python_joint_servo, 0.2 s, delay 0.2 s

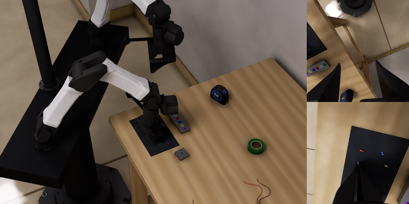R joints 22 35 97 50 85 65, 380 -113 15, -7 6 -100, 68 73 0, 2. L joints 27 21 87 70 91 46, 354 118 141, 4 1 -100, -32 95 -1, 75. Camera 765 -1341 1497, -19 67 -72, 97 24 -3
right.servo_j([0.384, 0.616, 1.692, 0.872, 1.490, 1.132])
right.gripper.move(0.002)
left.servo_j([0.475, 0.374, 1.513, 1.224, 1.594, 0.800])
left.gripper.move(0.075)

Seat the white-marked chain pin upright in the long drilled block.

right.servo_j([0.440, 0.608, 1.622, 0.908, 1.573, 1.095])
right.gripper.move(0.000)
